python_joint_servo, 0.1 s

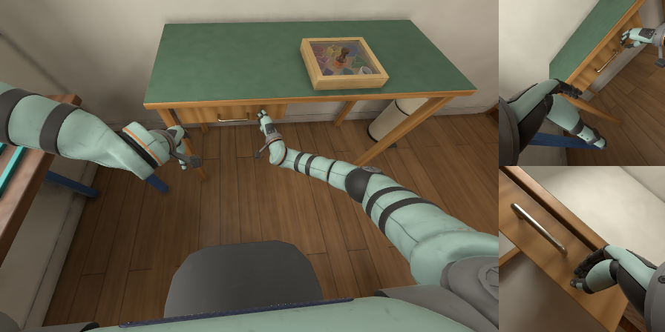R joints 54 27 -70 58 -65 -56 158, 683 -101 701, 84 21 -50, 49 12 87, 7, tips 13 29 104, 18 49 105, 3 49 104. L joints 114 62 -113 139 63 -83 141, 449 139 847, 5 0 -100, -100 0 -5, 81, tips 13 11 103, 18 -88 105, 4 -89 105. Torso joints 163. Base. Head -5 50. Camera 185 -6 1255, 45 -6 -89, -9 -100 2
right.servo_j([0.941, 0.477, -1.215, 1.006, -1.131, -0.975, 2.757])
right.gripper.move(0.007)
right.move_thumb(0.013, 0.029, 0.104)
right.move_index(0.018, 0.049, 0.105)
right.move_middle(0.003, 0.049, 0.104)
left.servo_j([1.995, 1.087, -1.973, 2.423, 1.100, -1.454, 2.469])
left.gripper.move(0.081)
left.move_thumb(0.013, 0.011, 0.103)
left.move_index(0.018, -0.088, 0.105)
left.move_middle(0.004, -0.089, 0.105)
torso.move(0.163)
base.move(0.000, 0.000, 0.000)
head.move(-0.088, 0.872)

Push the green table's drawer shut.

right.servo_j([0.943, 0.476, -1.217, 1.000, -1.133, -0.971, 2.764])
right.gripper.move(0.016)
right.move_thumb(0.013, 0.025, 0.104)
right.move_index(0.018, 0.053, 0.105)
right.move_middle(0.003, 0.060, 0.107)
left.servo_j([1.994, 1.087, -1.973, 2.421, 1.100, -1.453, 2.468])
left.move_index(0.018, -0.089, 0.104)
left.move_middle(0.004, -0.090, 0.105)
